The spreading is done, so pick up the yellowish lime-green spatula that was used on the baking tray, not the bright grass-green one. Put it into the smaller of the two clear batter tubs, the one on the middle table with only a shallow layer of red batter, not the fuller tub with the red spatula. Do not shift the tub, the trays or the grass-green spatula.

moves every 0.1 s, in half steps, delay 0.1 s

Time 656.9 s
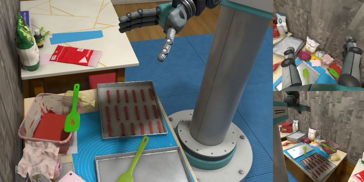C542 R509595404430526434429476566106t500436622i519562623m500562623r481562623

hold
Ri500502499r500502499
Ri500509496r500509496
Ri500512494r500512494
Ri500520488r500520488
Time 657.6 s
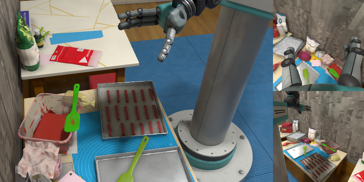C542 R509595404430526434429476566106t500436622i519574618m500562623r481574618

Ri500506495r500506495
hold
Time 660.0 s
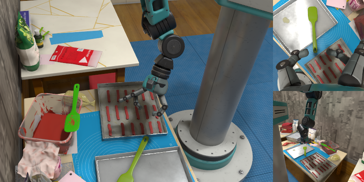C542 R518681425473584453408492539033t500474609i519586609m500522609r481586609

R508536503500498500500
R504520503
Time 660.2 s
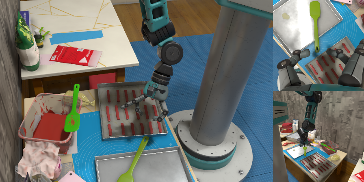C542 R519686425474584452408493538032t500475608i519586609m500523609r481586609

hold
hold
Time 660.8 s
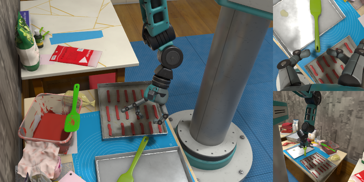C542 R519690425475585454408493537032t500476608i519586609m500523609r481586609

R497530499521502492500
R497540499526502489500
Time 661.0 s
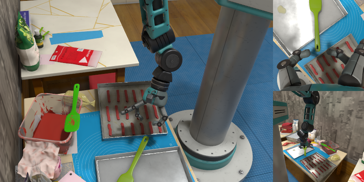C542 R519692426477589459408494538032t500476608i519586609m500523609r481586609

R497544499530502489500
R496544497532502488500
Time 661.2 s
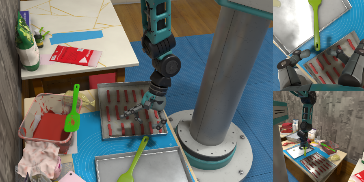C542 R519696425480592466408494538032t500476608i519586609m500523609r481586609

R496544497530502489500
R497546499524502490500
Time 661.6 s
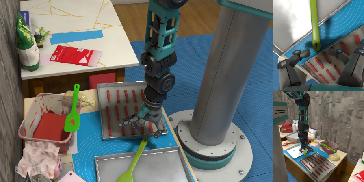C542 R518707425488599488408493538032t500476608i519586609m500523609r481586609

R501538497
R500526500
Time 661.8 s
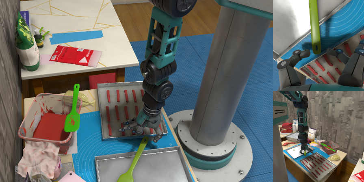C542 R518711425489599491408493538032t500476608i519586609m500523609r481586609

R501514502500500500500
R500506500
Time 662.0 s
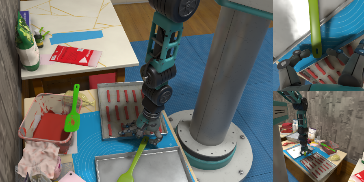C542 R518714425489599492408493537032t500476608i519586609m500523609r481586609

hold
R500500500
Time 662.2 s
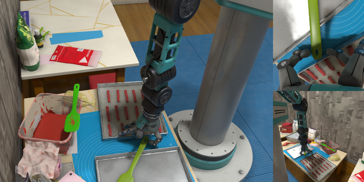C542 R518715425489599492408493537032t500476608i519586609m500523609r481586609

hold
Rm500498500
Rt500499500m500499500
R502500499t500502499i500499501m500494498r500499501
Rt500501500i500500499m500498500r500500499
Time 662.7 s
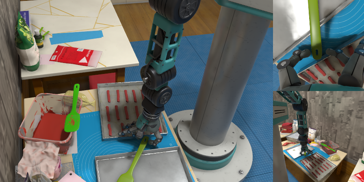C542 R518715425489599492408493537031t500476608i519586609m500521609r481586609

Rt500504500m500496500
Rt500504500m500496500
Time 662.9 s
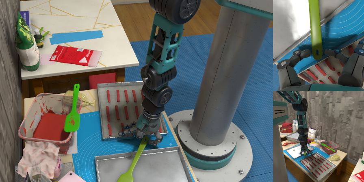C542 R519715425489599492408493537028t500476607i519585610m500519609r481585610

Rt500504500m500495500
Rt500504500m500495500
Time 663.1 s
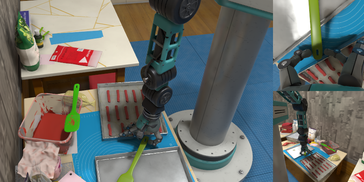C542 R519715425489599492408493537023t500479608i519583611m500517609r481583611

Rt500504500m500495500
Rt500504500m500495500
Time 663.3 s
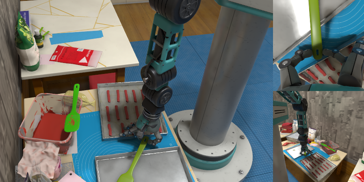C542 R519715425489599492408493537019t500480608i519583612m500514609r481583612

Rt500500499m500499499
Rt500502498i500502498m500495497r500502498
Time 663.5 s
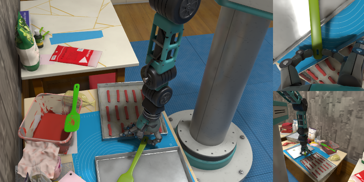C542 R519715425489599492408493537017t500481608i519583612m500513609r481583612

Rt500503498i500501499m500494497r500501499
hold
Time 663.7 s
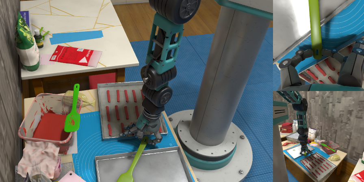C542 R519715425489599492408493537016t500481608i519582612m500512608r481582612

Rt500504498i500501499m500494498r500501499
Rt500505498i500501499m500493498r500501499
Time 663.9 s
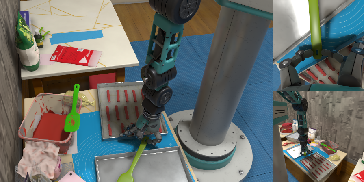C542 R519715425489599492408493537015t500481608i519581613m500512608r481581613

Rt500506498i500501499m500492497r500501499
Rt500507497i500501499m500491496r500501499
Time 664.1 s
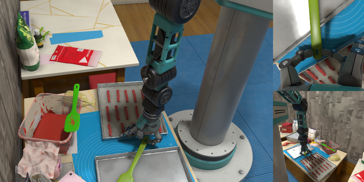C542 R519715425489599492408493537015t500481608i519580614m500512609r481580614

Ri500501499m500490495r500501499
Rt500508496i500501499m500489494r500501499
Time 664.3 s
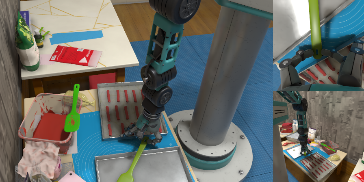C542 R519715425489599492408493537015t500482608i519579614m500512609r481579614

Ri500501499m500488494r500501499
Ri500499500m500489494r500499500
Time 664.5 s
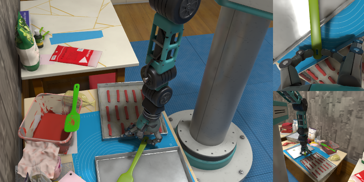C542 R519715425489599492408493537015t500482608i519578615m500512609r481578615

Ri500499501r500499501
hold
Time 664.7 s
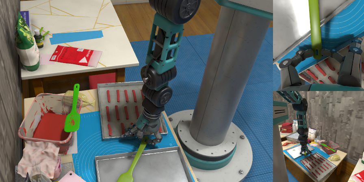C542 R519715425489599492408493537015t500482608i519575617m500511609r481575617

Ri500500499r500500499
R500492500
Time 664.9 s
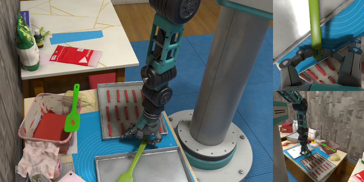C542 R519715425489599492408493537015t500482608i519575617m500511609r481575617

R500482500
R500468500i500495503r500495503
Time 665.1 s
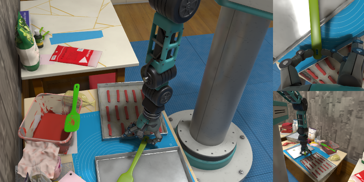C542 R519714425489599492408493537015t500482608i519574617m500511609r481574617

R497454499
R492440502
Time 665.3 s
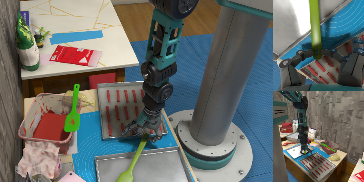C542 R519710425489599492408493537015t500482608i519573618m500511609r481573618

R489430505i500495503r500495503
R484430508
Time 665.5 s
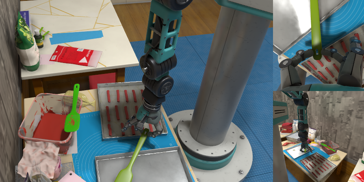C542 R518703425489599492408493537015t500482608i519570620m500511609r481570620

R479438508t500509495i500498501m500488493r500498501
R479450508t500510495m500486492
